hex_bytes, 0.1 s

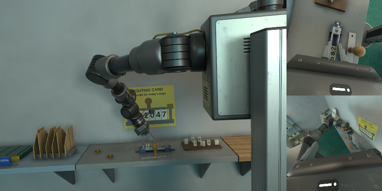R 349 -138 944, -94 29 17, 23 18 96, 110. L 30 401 1167, 54 84 -1, -2 0 -100, 19. Base. Camera 451, -1 13 99, 100 7 0

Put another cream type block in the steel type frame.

8008008008008008000007EC801815800800800E1B800800800
